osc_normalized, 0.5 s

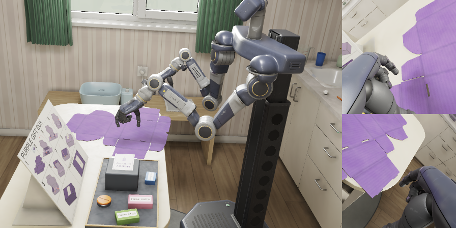R 331 -362 933, -2 -1 -100, 100 -4 -2, 55, tips 15 -1 125, 15 94 126, 6 44 74, -10 40 67, -21 39 60. L 578 1 933, -1 0 -100, -100 4 1, 52, tips 15 1 124, 15 -88 123, 6 -43 74, -10 -40 66, -22 -39 59. Base. Camera 832 1569 1747, -25 -87 -43, -97 24 7

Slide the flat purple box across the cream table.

[0.296, 0.089, 0.026, 0.020, 0.066, -0.157, 0.38, 0.003, 0.101, -0.098, 0.003, -0.093, -0.110, 0.000, 0.000, 0.000, 0.000, 0.000, 0.000, 0.000, 0.000, 0.000, 0.084, 0.105, 0.021, 0.019, 0.075, -0.159, 0.40, 0.005, -0.092, -0.078, 0.006, 0.067, -0.083, 0.000, 0.000, 0.000, 0.000, 0.000, 0.000, 0.000, 0.000, 0.000, 0.000, 0.000, 0.000]
